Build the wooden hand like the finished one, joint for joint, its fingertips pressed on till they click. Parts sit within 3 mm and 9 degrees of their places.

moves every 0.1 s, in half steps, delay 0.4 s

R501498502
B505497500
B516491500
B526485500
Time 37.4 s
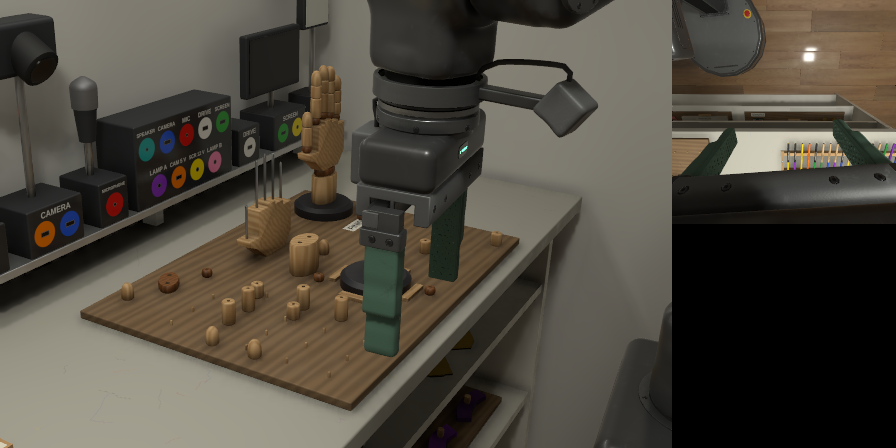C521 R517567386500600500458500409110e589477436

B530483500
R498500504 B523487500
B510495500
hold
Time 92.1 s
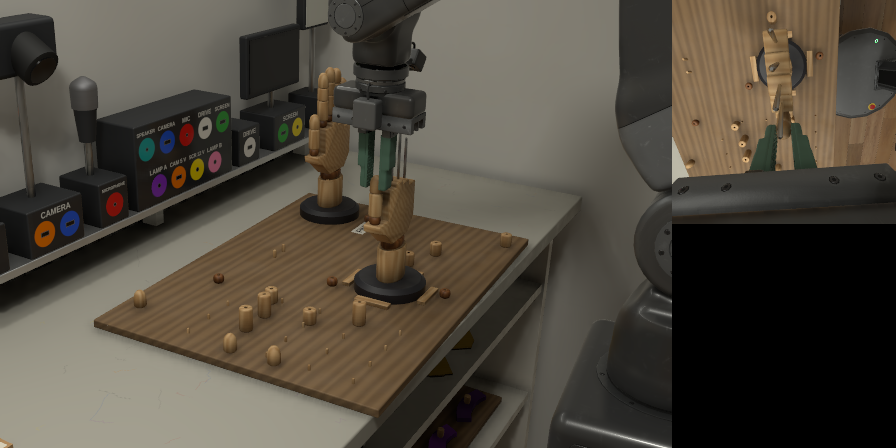C521 R517596530500600500588500453016e571479481

hold
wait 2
R502496499
R502480499
R500460500
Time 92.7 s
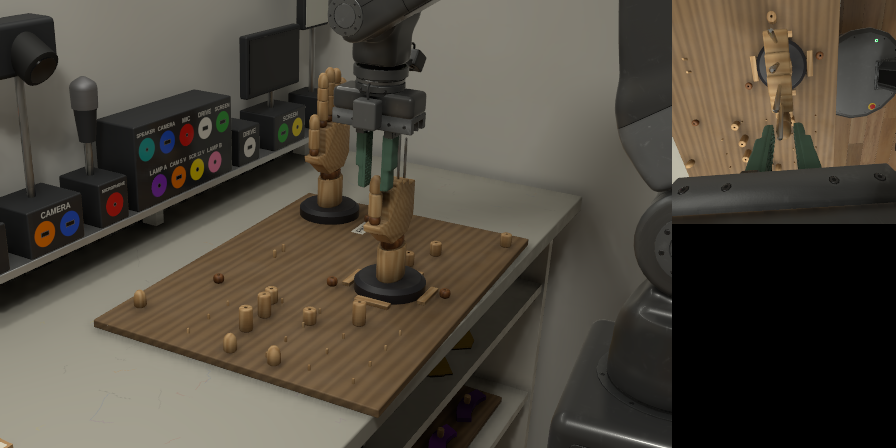C521 R517596530500600500588500453034e571479481

R501434504
R502414513
R503418530500504500500
R502434549500510500500
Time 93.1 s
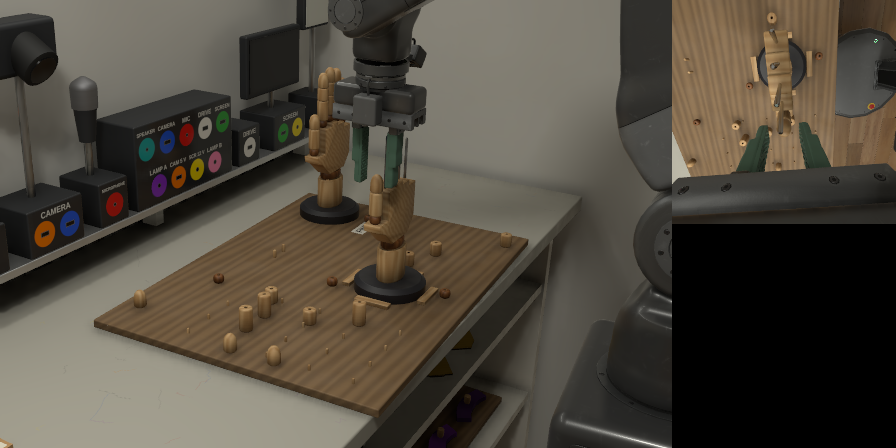C521 R517592530500600500588500453034e573479480

R502466569498520501500
R503498580497530502500
R503526583497536502500
R502540579498536501500
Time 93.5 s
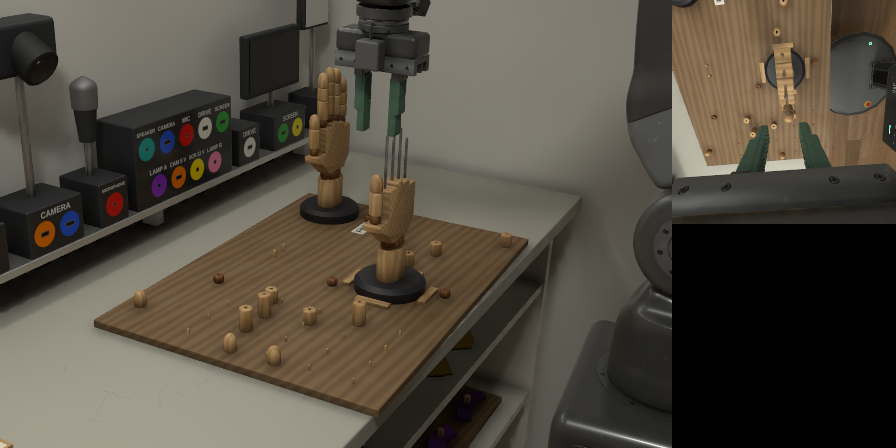C521 R518575537500600500587500450034e578477478

R501548574498536501500
R502552572498538504500
R502556569498538504500
R502558569500536503500
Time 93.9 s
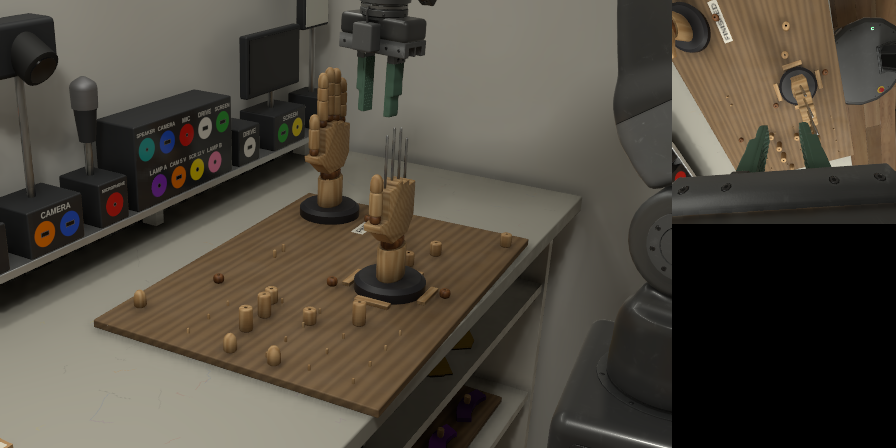C521 R518579555498600498571500430034e571481489

R502560566500536503500
R503562563499536506500
R501560564499536506500
R502560566501536504500
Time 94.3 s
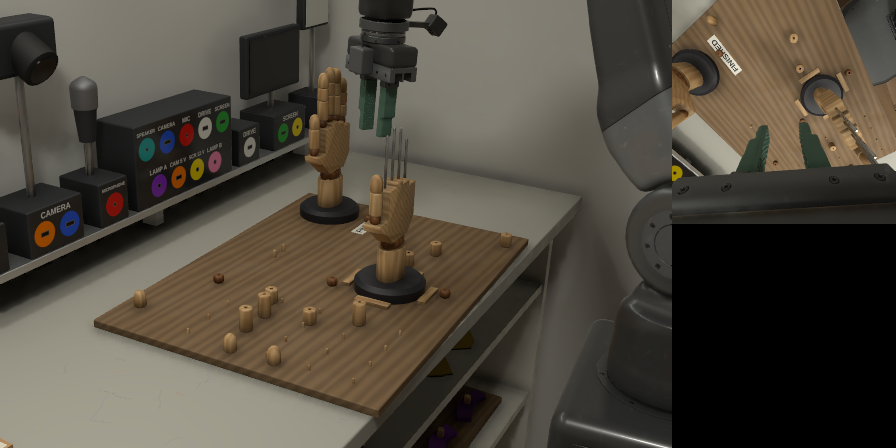C521 R518592571495600497548499412034e563488503

R501560564501536504500
R503560563501538504500
R503560563501538504500
R502562562501536504500
